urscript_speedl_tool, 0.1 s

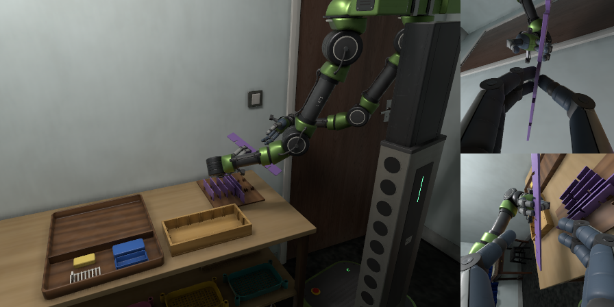R 168 544 1498, -73 32 -60, -12 80 58, 57, tips 0 -38 145, 12 36 147, -12 36 147. L 66 585 1413, 68 -22 70, -16 89 43, 0, tips 0 8 145, 12 -8 146, -12 -9 146. Base. Camera 1592, -1 39 92, 100 2 0

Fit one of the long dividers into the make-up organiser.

speedl(in_tool([-0.019, -0.013, -0.040, -0.11, 0.01, -0.19]), a=5) # right
rq_move(74) # right
set_thumb([0.000, 0.000, 0.000]) # right
set_index([0.000, 0.000, 0.000]) # right
set_middle([0.000, 0.000, 0.000]) # right
speedl(in_tool([-0.008, 0.034, -0.217, -0.88, -0.33, -0.44]), a=5) # left
rq_move(255) # left
set_thumb([0.000, 0.000, 0.000]) # left
set_index([0.000, 0.000, 0.000]) # left
set_middle([0.000, 0.000, 0.000]) # left
set_base([0.000, 0.000, 0.00])
